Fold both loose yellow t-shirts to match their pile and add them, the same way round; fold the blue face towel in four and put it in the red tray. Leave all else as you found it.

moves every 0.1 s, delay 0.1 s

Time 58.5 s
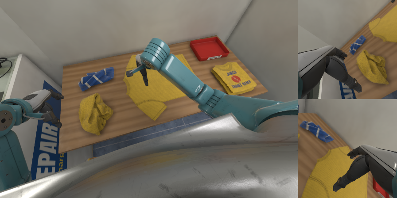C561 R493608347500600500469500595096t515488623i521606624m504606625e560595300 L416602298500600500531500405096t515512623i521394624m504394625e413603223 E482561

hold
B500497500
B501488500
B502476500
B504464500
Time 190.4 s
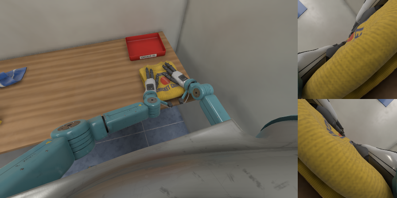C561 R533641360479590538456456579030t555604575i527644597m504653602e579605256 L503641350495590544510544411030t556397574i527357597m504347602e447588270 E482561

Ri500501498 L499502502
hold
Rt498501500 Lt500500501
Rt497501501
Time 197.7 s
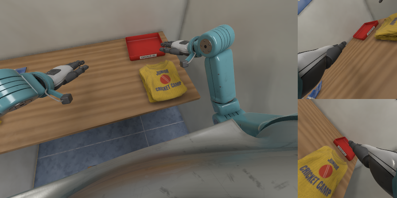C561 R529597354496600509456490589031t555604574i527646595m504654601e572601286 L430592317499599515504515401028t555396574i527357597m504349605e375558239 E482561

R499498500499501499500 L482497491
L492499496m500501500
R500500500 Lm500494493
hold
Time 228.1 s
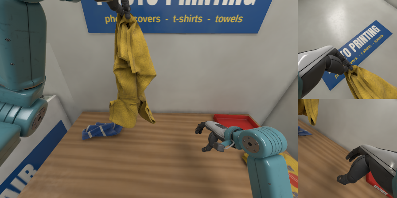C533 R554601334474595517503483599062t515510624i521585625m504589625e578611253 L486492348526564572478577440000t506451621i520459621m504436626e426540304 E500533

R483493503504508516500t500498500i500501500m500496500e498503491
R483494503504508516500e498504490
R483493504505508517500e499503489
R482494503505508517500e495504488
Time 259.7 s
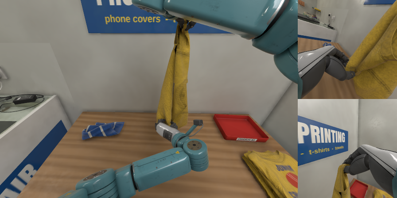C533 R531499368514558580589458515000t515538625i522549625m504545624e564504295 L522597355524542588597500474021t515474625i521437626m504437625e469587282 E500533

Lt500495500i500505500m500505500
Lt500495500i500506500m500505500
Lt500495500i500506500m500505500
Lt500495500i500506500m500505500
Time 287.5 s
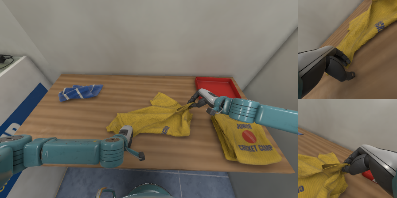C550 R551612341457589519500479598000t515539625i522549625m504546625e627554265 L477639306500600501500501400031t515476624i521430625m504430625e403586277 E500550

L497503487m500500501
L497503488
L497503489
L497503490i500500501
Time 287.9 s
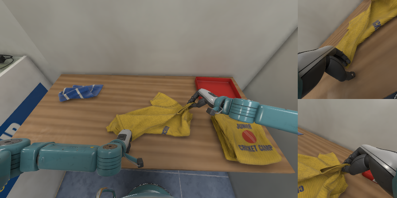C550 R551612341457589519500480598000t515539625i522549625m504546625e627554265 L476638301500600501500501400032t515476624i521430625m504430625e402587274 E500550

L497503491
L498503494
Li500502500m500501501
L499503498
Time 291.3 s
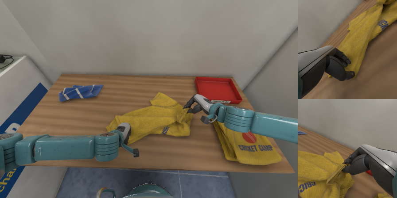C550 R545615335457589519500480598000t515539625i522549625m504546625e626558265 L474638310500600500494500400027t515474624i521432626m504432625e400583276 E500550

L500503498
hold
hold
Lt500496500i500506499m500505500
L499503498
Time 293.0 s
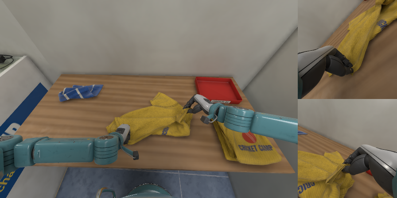C550 R545615335457589519500479598000t515539625i522549625m504546625e626558265 L474638308500600501494501400000t515462625i521448626m504449626e399584276 E500550

Lt501491498i499507498m501502499
Lt502477491i498516494m501507496
Lt504465482i497525488m501512493
Lt505461479i497527486m501514493
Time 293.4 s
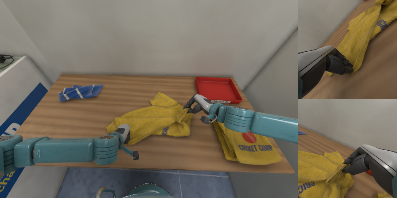C550 R545615335457589519500479598000t515539625i522549625m504546625e626558265 L474638308500600501494501400000t515460625i521448626m503451625e399584276 E500550

L500502500
R501496500 L500494500
R502491500 L500485500i496527486
R502486500 L499476501500501500500e497490508
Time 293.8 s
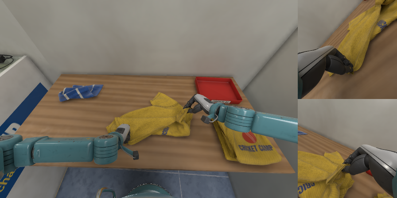C550 R545613335457589519500479598000t515539625i522549625m504546625e626557265 L474636308500600500494500400000t516460625i522450626m504455623e399583276 E500550

R503482501 L498472503501502500500e495486509
R504478501 L495470506502503500500
R504476501 L494470508502505500500
R505475501 L492471511502505500500
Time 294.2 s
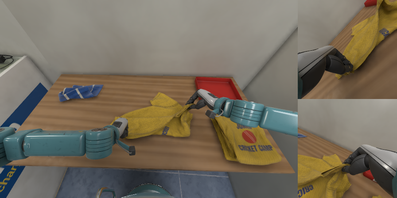C550 R547606335458589519500479598000t515539625i522549625m504546625e627554264 L473625310500600502491502400000t515456624i522452625m504455624e397579279 E500550

R505474502 L490473513502505500500
R506474503 L490477514502504500500
R505477502 L491480513501504500500
R503486501 L494488508
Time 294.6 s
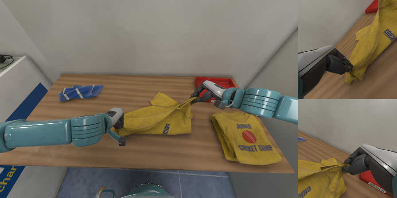C550 R549595336457589519500479598000t515539625i522549625m504546625e629548262 L469614315500600505484505401000t514455624i522452625m504455624e392571280 E500550

R501495500 L497496503
hold
hold
hold
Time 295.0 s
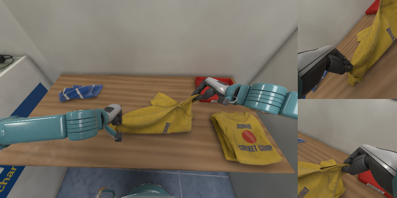C550 R549592336457589519500480598000t515539625i522549625m504546625e630547262 L468612317500600505482505402000t514455624i522452625m504455624e390569280 E500550

hold
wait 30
R499490502501500500500 L498490504502501499500
R497480503 L495481508503501499500e493486502
R496475503502500499500e499490505 L493475510503501499500
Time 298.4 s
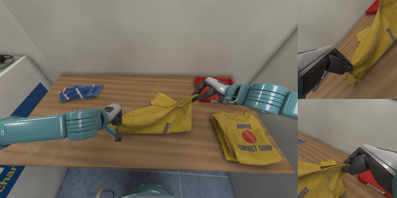C550 R549591337457588519500479598000t515539625i522549625m504546625e630546262 L468611317501600506482506402000t514455624i522452625m504455624e389568280 E500550

R495473504e499490506 L492473511503501499500
R496471506502500500500e499489506 L492471513503502499500
R495470506502500500500e498491507 L492470515503502500500
R495469507502500500500 L492469516503501499500
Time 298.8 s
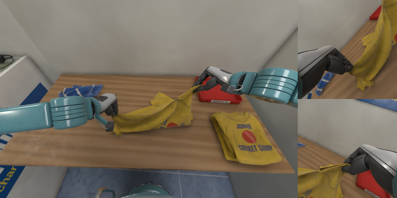C550 R547578339458588522500476597000t515539625i522549625m504546625e629541265 L464598323503599511480511403000t514455624i522452625m504455624e385558280 E500550

R495467509502500500500 L491467517504501499500
R494466510503500500500 L491467518504502499500
R494466511 L491466520504502499500
R494465512502500500500 L492466521505502499500
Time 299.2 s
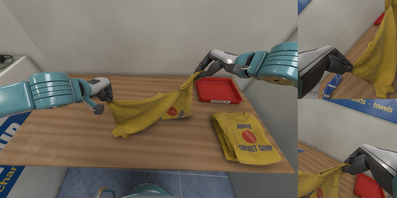C550 R545564343458587525500473596000t515539625i522549625m504546625e627538270 L461584331504599516477517404000t514455624i522452625m504455624e382552280 E500550

R494465513503500500500 L492465522505502499500
R494465513503500501500e493487512 L491465523505502499500
R494465513503500501500e492485512 L492465524505502499500
R494464515504500500500 L492465525505502499500
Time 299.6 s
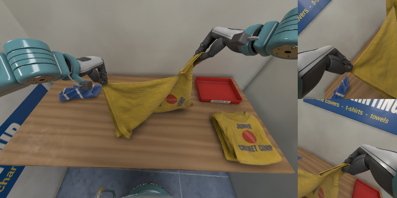C550 R542549348458586528500470595000t515539625i522549625m504546625e624532275 L457569340506597523475523406000t514455624i522452625m504455624e381546280 E500550

R493464516504500500500 L493464526505503498500
R493464518504500500500 L492464526505503498500e502486504
R493464519504500500500 L492464527505502499500e504486506
R493465520505500500500 L493465528505502499500e506488508
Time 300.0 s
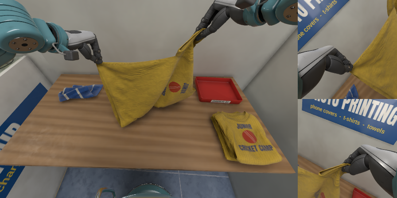C550 R539534355458585532500465594000t515539625i522549625m504546625e618526281 L454553351509595529472530409000t514455624i522452625m504455624e383540282 E500550

R494467521505500500500 L494468529505502498500e507490509
R495471523504501500500 L494471529505502498500
R495473524504501500500 L495473530505502498500
R495477525504500500500 L495477530505502499500
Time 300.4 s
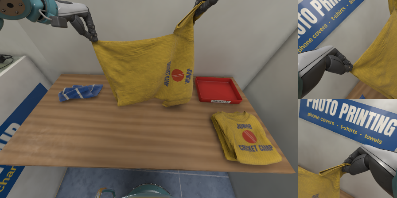C550 R537521364458583537500460592000t515539625i522549625m504546625e613522286 L452541362512593534470536412000t514455624i522452625m504455624e385537285 E500550

R496480525504500500500 L496480529505502499500
R497483527504500500500 L497483530505501499500
R498485529504500500500 L497485530505500498500t506467482
R498488530504500501500e483492510 L498488529505499498500
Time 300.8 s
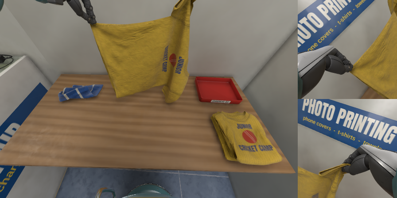C550 R535512376458581541500455589000t514539625i522549625m504546625e604519293 L450532377515590540468543415000t514455624i522452625m504455624e392534292 E500550

R499490529504500501500e483492510 L498490529505499498500
R499491528503501500500e482497510 L498492527505500499500
R499493525503501500500e483498509 L499493524504500499500
R499497515e490499505 L499497514
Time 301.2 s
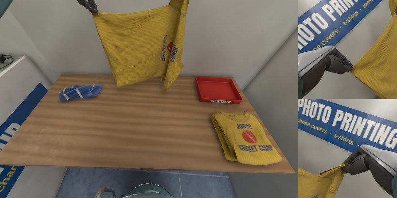C550 R535508387458579544500451587000t514539625i522549625m504546625e598517296 L449528388517588545470548418000t514454624i522452625m504455624e396534295 E500550

L500499505
R501499500 L500499500501500500500
hold
hold
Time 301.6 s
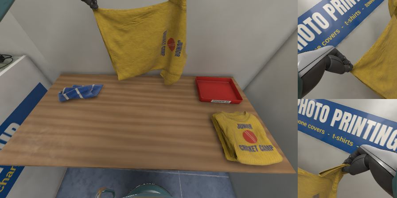C550 R535506391458578546501450586000t514539625i522549625m504546625e595516298 L449526391517586547470550419000t514454624i522452625m504455624e398533297 E500550

hold
hold
hold
hold
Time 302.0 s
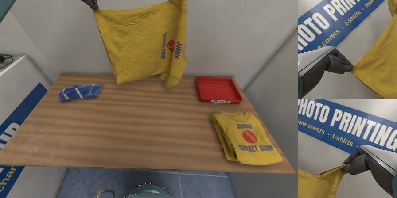C550 R535507391458578546501450586000t514539625i522549625m504546625e595516297 L449527391517586547470550419000t514454624i522452625m504455624e398533296 E500550

hold
hold
hold
hold
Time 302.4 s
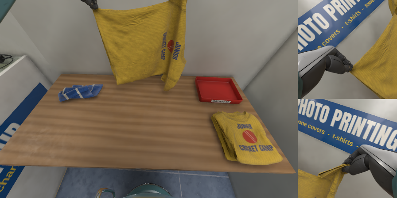C550 R535507391458578546501450586000t514539625i522549625m504546625e595516298 L449527391517586547470550419000t514454624i522452625m504455624e398533296 E500550

hold
hold
hold
hold
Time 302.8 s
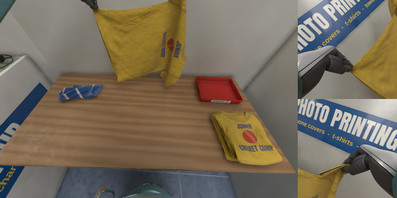C550 R535507391458578546501450586000t514539625i522549625m504546625e595516298 L449527391517586547470550419000t514454624i522452625m504455624e398533296 E500550

hold
hold
hold
hold
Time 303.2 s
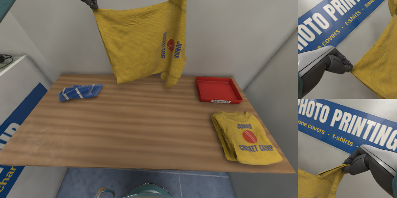C550 R535507391458578546501450586000t514539625i522549625m504546625e595516298 L449527391517586547470550419000t514454624i522452625m504455624e398533296 E500550

hold
hold
hold
hold
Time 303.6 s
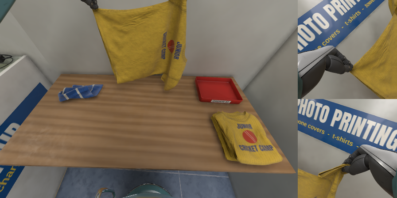C550 R535507391458578546501450586000t514539625i522549625m504546625e595516298 L449527391517586547470550419000t514454624i522452625m504455624e398533296 E500550

hold
hold
hold
hold
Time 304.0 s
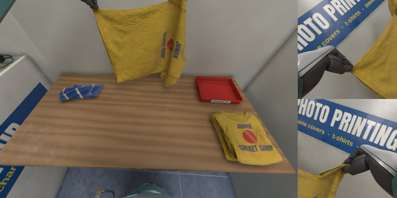C550 R535507391458578546501450586000t514539625i522549625m504546625e595516298 L449527391517586547470550419000t514454624i522452625m504455624e398533296 E500550

hold
hold
hold
hold
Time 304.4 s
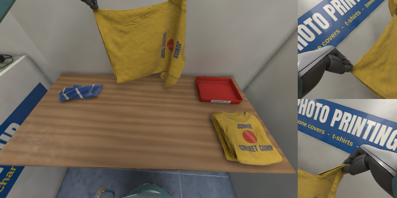C550 R535507391458578546501450586000t514539625i522549625m504546625e595516298 L449527391517586547470550419000t514454624i522452625m504455624e398533296 E500550

hold
hold
hold
hold
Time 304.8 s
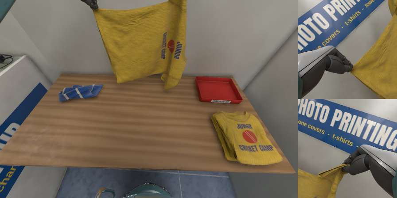C550 R535507391458578546501450586000t514539625i522549625m504546625e595516298 L449527391517586547470550419000t514454624i522452625m504455624e398533296 E500550

hold
hold
hold
hold
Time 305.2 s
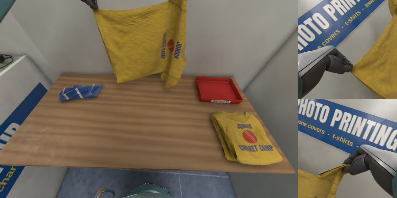C550 R535507391458578546501450586000t514539625i522549625m504546625e595516298 L449527391517586547470550419000t514454624i522452625m504455624e398533296 E500550

hold
hold
hold
R505501501 L505496503500501500500
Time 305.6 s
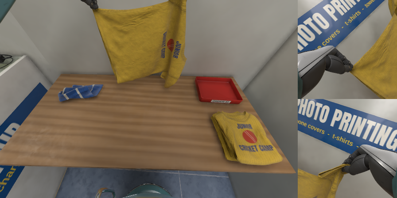C550 R535507391458578546501450586000t514539625i522549625m504546625e595516298 L449527391517586547470550419000t514454624i522452625m504455624e398533296 E500550

R510501501500502500500 L510492506501502500500
R514502501500503500500 L514490508501502499500
R515503501500503500500 L515489508502502499500
R516503501500504500500 L516488509502503499500
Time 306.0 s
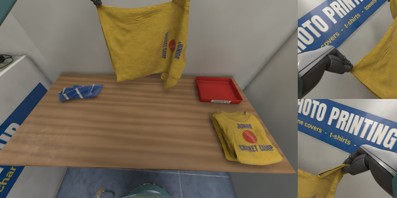C550 R540508392460578547503450586000t514539625i522549625m504546625e598517296 L454523394519586548468552420000t514454624i522452625m504455624e403531299 E500550

R517503501500504500500 L517487510502504499500
R518503501500504500500 L518487511502503499500
R519503502500504500500 L519486511502503499500
R519503502500504500500 L519486511502503499500
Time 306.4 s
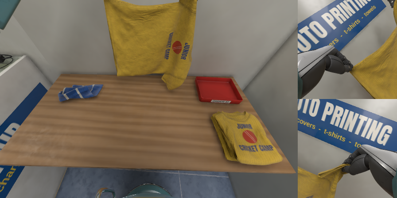C550 R547509392463578550509450586000t515539625i522549625m504546625e601518295 L462517399523584549465554423000t514454624i522452625m504455624e412527303 E500550

R519504501500504500500 L519486511503503499500
R518504501500504500500 L518486511503503499500
R518503501500504500500 L517487511502503499500
R516503501500504500500 L517487510502503499500
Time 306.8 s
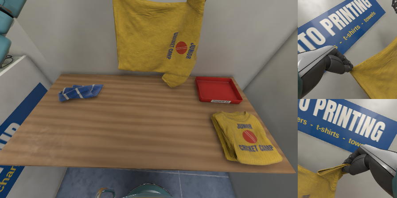C550 R555510393465578552514450585000t515539625i522549625m504545625e604520293 L470511403527582550462557427000t514454624i522452625m504455624e422522306 E500550

R516503501500504500500 L516488509502503500500
R514502501500503500500 L513489508502503500500
R512502501500503500500 L511491507
R507501501 L507495505501501499500
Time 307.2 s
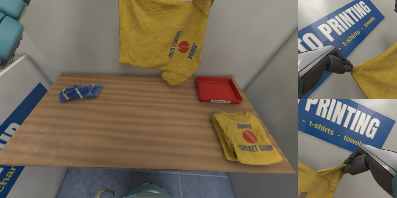C550 R561511393468578553518450585000t515539625i522549625m504545625e606521292 L476507407529581551459558430000t514454624i522452625m504455624e432516306 E500550

hold
hold
hold
hold
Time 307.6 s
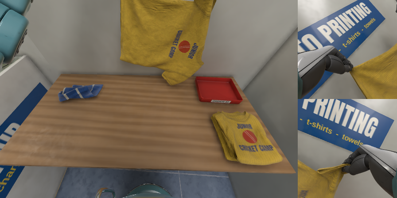C550 R562512394468578553518450584000t515539625i522549625m504545625e607521292 L477506407530581551459559430000t514454624i522452625m504455624e434516306 E500550

hold
hold
hold
hold
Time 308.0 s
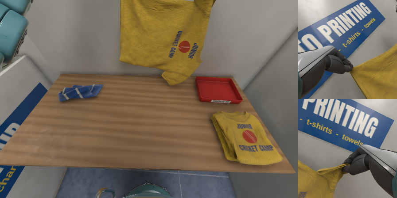C550 R562512394468578553518450584000t515539625i522549625m504545625e606521292 L477507407530581551459559430000t514454624i522452625m504455624e434516306 E500550

hold
hold
hold
hold
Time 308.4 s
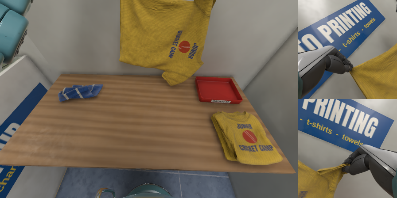C550 R562512394468578553518450584000t515539625i522549625m504545625e606521292 L477507407530581551459559430000t514454624i522452625m504455624e434516306 E500550

hold
hold
hold
hold
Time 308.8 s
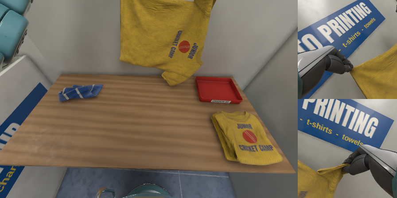C550 R562512394468578553518450584000t515539625i522549625m504545625e606521292 L477507407530581551459559430000t514454624i522452625m504455624e434516306 E500550

hold
hold
hold
hold
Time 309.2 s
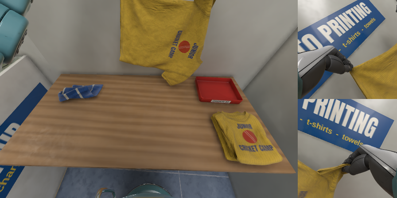C550 R562512394468578553518450584000t515539625i522549625m504545625e606521292 L477507407530581551459559430000t514454624i522452625m504455624e434516306 E500550

R499505495499500500500e505498496 L498505495499500501500
R497510490497499500500 L497510491498500501500
R496513487497499501500 L496513489498500501500
R496515486497499501500 L496515488497500501500
